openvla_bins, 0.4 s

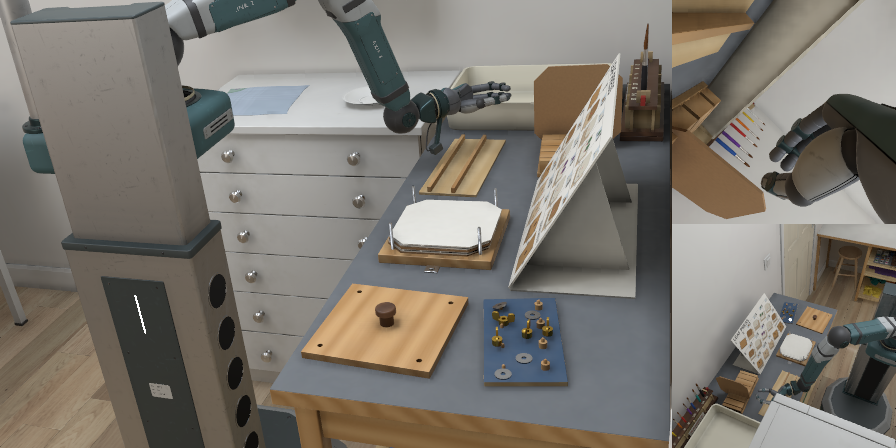R 365 -279 1787, 96 -5 -28, 23 -46 86, 13, tips 15 33 124, 21 61 126, 4 61 125. Base. Camera 711, -12 -89 -44

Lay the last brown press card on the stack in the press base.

167 127 119 129 136 131 35 128 128 128 128 128 128 128 128 128 128 128 128
